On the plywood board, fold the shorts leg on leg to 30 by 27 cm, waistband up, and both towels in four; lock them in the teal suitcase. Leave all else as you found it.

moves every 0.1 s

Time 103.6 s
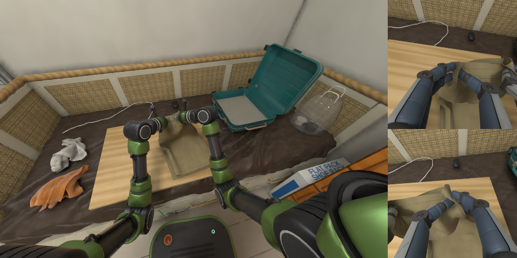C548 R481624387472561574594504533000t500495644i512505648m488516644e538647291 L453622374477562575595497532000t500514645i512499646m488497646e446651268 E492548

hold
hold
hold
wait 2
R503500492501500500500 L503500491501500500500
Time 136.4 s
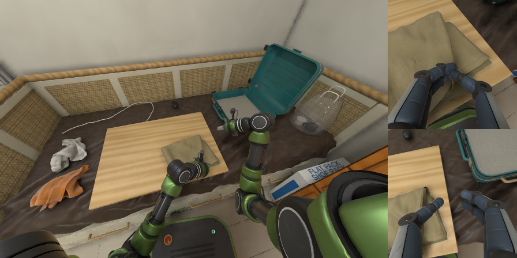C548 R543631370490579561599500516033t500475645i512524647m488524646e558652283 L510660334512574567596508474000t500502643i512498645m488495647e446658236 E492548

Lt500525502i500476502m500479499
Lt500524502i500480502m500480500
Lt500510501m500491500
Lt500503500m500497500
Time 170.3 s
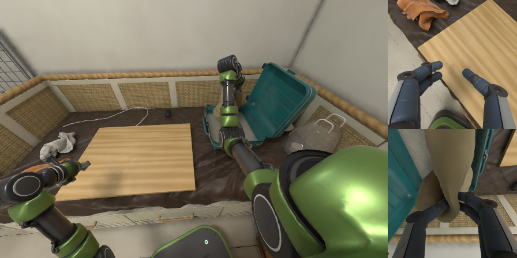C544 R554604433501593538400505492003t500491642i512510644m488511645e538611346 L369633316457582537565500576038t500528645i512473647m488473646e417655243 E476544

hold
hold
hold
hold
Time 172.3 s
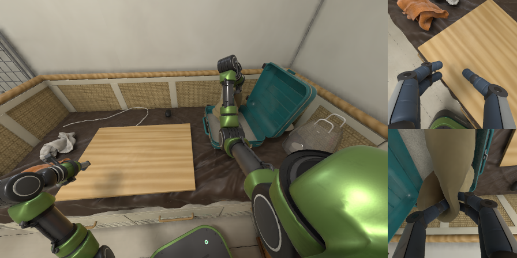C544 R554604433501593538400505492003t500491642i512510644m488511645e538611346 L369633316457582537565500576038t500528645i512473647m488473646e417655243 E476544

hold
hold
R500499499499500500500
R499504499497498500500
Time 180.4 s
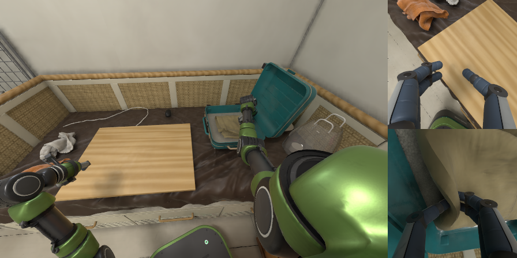C544 R590667436490597520401492490003t500491641i512511645m488511645e559619339 L369633316456582537565500576038t500528645i512473647m488473646e417656243 E476544

hold
R500505499
R500501499
hold
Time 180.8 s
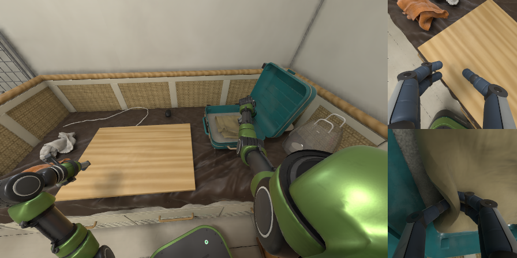C544 R590669436491598520401493490003t500491641i512511645m488511645e559619339 L369633316456582537565500576038t500528645i512473647m488473646e417656243 E476544

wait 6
Rt500517491i500485493m500484492
Rt500501499i500499499m500498498
Rt500481504i500517502m500517502
Rt500473504i500524502m500524502
Rt500472503i500525501m500526501
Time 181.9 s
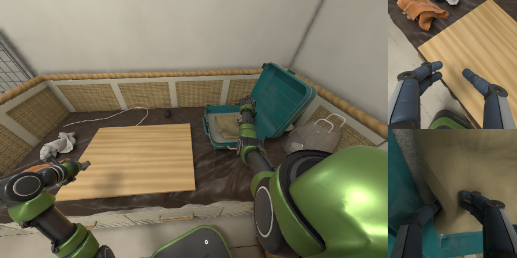C544 R590669436491598520401493490038t500472645i512527647m488527647e559619339 L369633316456582537565500576038t500528645i512473647m488473646e417656243 E476544

Rt500484501i500514500m500514500
Rt500495500m500508500
Ri500501500m500503500
Rm500501500
Rt500501500m500499500
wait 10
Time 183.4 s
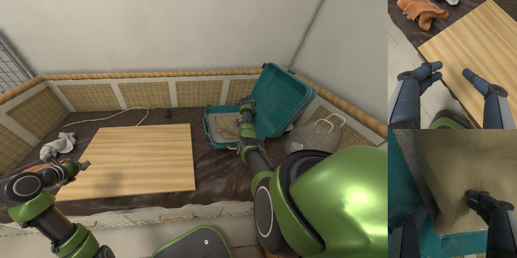C544 R590669436491598520401493490056t500463646i512536646m488536647e559619339 L369633316456582537565500576038t500528645i512473647m488473646e417656243 E476544

R499490499501500499500
R499481498503500498500
R498472498504501496500
R497468497505501496500
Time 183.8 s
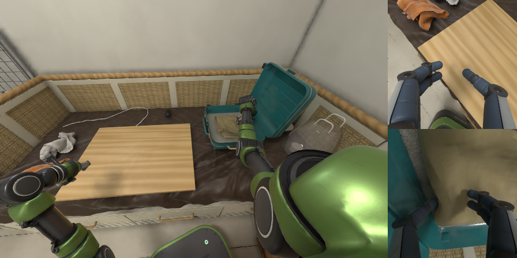C544 R590664436494597523401496490056t500463646i512536646m488536647e558621338 L369633316456582537565500576038t500528645i512473647m488473646e417655243 E476544

R495465496506501495500
R494464495506501495500
R491463494507501496500
R489463491507501496500
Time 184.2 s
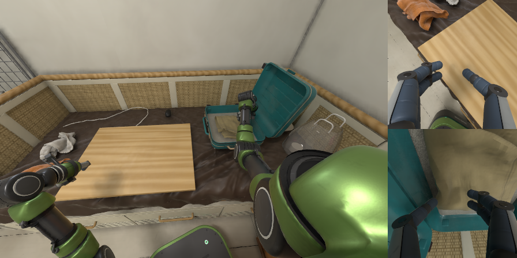C544 R588652435499596530400501491056t500463646i512536646m488536647e556624336 L369633316456582537565500576038t500528645i512473647m488473646e417656243 E476544

R485462488507501497500
R481463485507501496500
R476464482507501496500
R472467480507500496500
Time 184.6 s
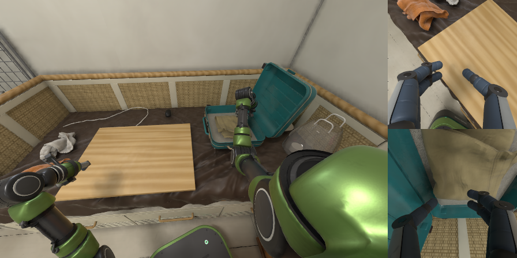C544 R582641431503593537400506493056t500463646i512536646m488536647e552629333 L369633316456582537565500576038t500528645i512473647m488473646e417656243 E476544

R470469478507500497500
R468472477506500497500
R469475476506501498500
R469479477505501498500
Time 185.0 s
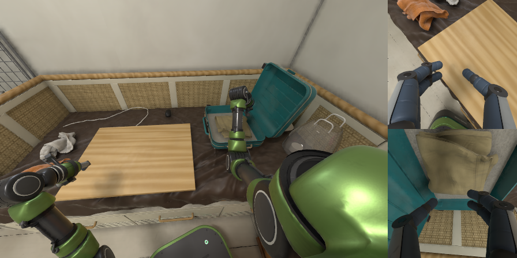C544 R574633425506590543401510493056t500463646i512536646m488536647e547634329 L369633316456582537565500576038t500528645i512473647m488473646e417656243 E476544

R471483478505501498500
R474486480504500498500
R482490486
hold
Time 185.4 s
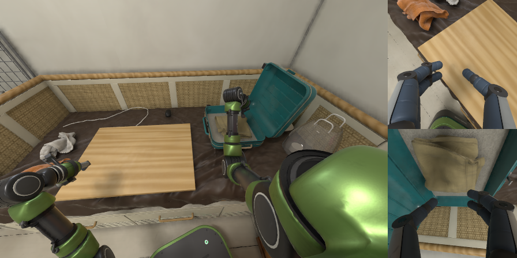C544 R565628418508587548401512494056t500463646i512536646m488536647e542638326 L369633316457582537565500576038t500528645i512473647m488473646e417656243 E476544

hold
R499499499
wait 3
R497499492499499500500
R494500484498498499500
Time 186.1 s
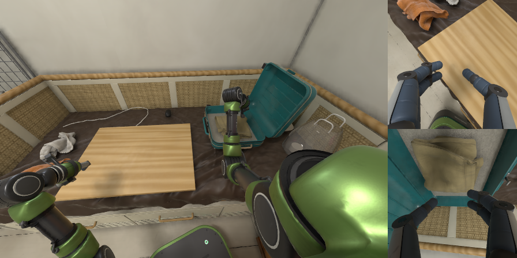C544 R564628418508588547401512494056t500463646i512536646m488536647e542638325 L369633316457582537565500576038t500528645i512473647m488473646e417656243 E476544

R491500474497497499500
R489500468496497499500
R487500464495496499500
R485501462494496499500
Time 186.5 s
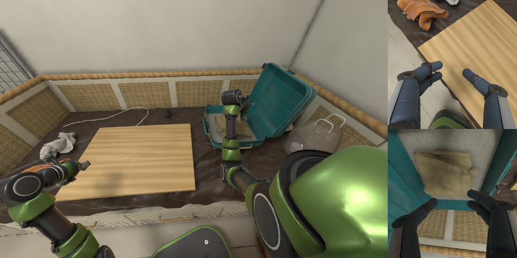C544 R561628409508589544401513490056t500463646i512536646m488536647e540641321 L369633316457582537565500576038t500528645i512473647m488473646e417656243 E476544

R485501460493495499500
R485501459493495499500
R485500460494495499500
R486501463494496499500
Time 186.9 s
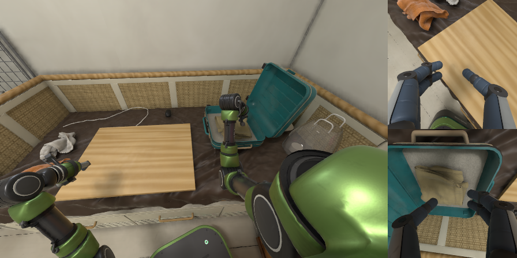C544 R556628396507592539402514484056t500463646i512536646m488536647e538645316 L369633316457582537565500576038t500528645i512473647m488473646e417656243 E476544

R488500467495496499500
R490500472495497500500
R493500481
R497500490498499500500
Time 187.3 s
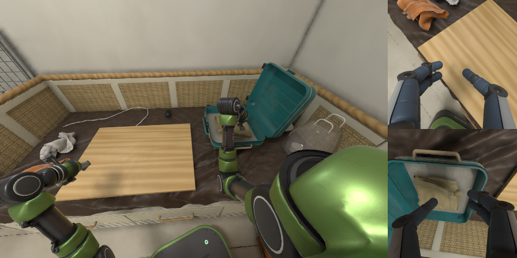C544 R553629387506594534403513480056t500463646i512536646m488536647e537648312 L369633316457582537565500576038t500528645i512473647m488473646e417656243 E476544

hold
hold
hold
hold
R507501504500500501500
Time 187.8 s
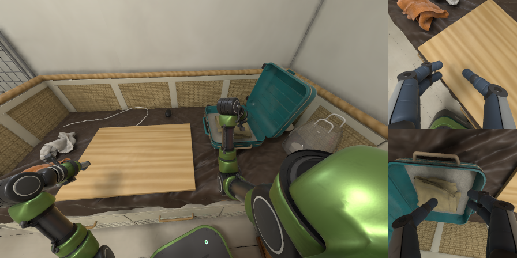C544 R552629386506594533403513479056t500463646i512536646m488536647e537648312 L369633316457582537565500576038t500528645i512473647m488473646e417656243 E476544

R515503509500501502500
R524505514500502503500
R530506517500502503500
R534507520500502503500
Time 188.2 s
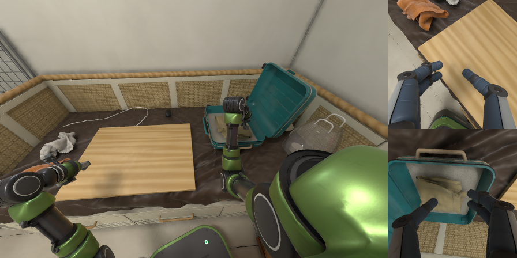C544 R560631390504594533402510481056t500463646i512536646m488536647e540647314 L369633316457582537565500576038t500528645i512473647m488473646e417656243 E476544

R537508522501503503500
R540508523501503504500
R541509524501503504500
R541508524501503504500
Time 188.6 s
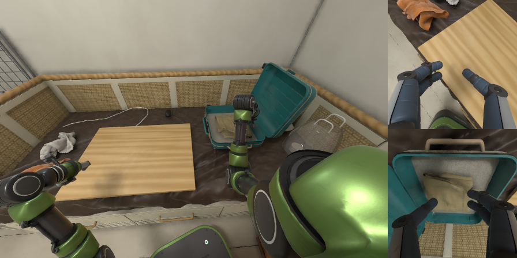C544 R570633397501594533402507483056t500463646i512536646m488536647e547645317 L369633316457582537565500576038t500528645i512473647m488473646e417656243 E476544

R540508524501503504500
R538508522501503504500
R535507521501502504500
R531506518500502503500
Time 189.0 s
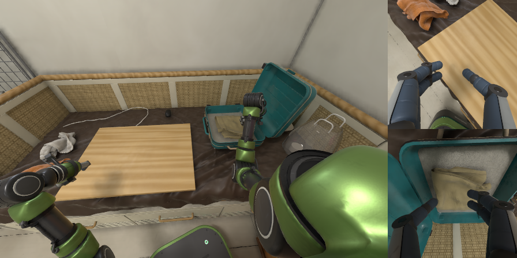C544 R584636406497594533401502487056t500463646i512536646m488536647e553641320 L369633316457582537565500576038t500528645i512473647m488473646e417656243 E476544

R526505515501502502500
R517503509
R509501505
hold
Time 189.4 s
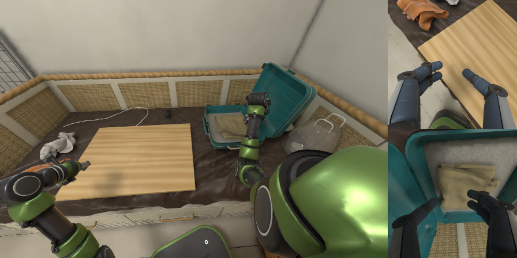C544 R589638409496594534401500488056t500463646i512536646m488536647e557639322 L369633316457582537565500576038t500528645i512473647m488473646e417656243 E476544

R501499500500500500500
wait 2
R499499499
R496499500 B500499498
R493499501500499500500 B500499496
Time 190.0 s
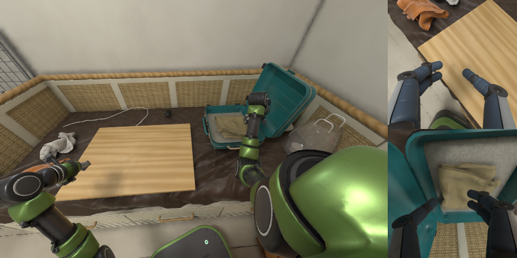C544 R590638409496594534401500488056t500463646i512536646m488536647e557639322 L369633316457582537565500576038t500528645i512473647m488473646e417656243 E476544

R489499502 B500498494
R486499503500498500500 B500497493
R481499504500498500500 B500496491
R478499505500497500500 B500496489
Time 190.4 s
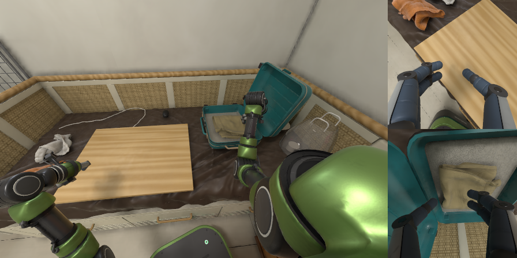C544 R590635411496594534401500487056t500463646i512536646m488536647e560636324 L373630317457582537565500576038t500528645i512473647m488473646e421653245 E476544

R474499505500497500500 B500495488
R471499505500496500500 B500494486
R467499506500496500500 B500494484
R464499507500496501500 B500494482
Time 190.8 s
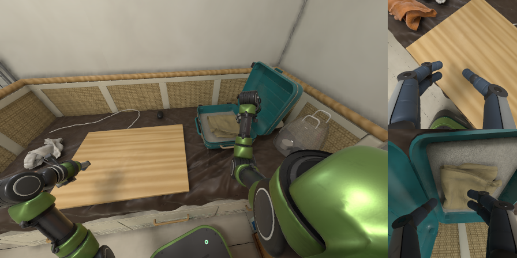C544 R584636411495594533401500484056t500463646i512536646m488536647e558637323 L374631317457582537565500576038t500528645i512473647m488473646e422654244 E476544

R460499507500495501500 B500493482
R457499507501495500500 B500492481
R455499507501494500500 B500491479
R453499507500494500500 B500491478
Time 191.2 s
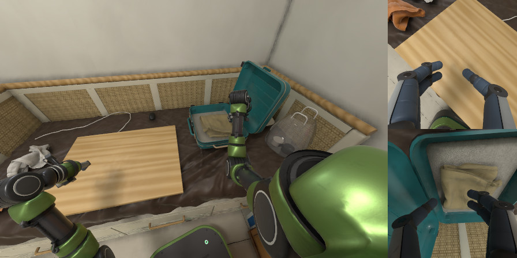C544 R568639416493594533402500478056t500463646i512536646m488536647e549639326 L372634318457582537565500576038t500528645i512473647m488473646e420656246 E476544

R451499506500494500500 B501491477
R449499505500494500500 B501491476
R447499505500494500500 B500491475
R446499504500494501500 B499491475
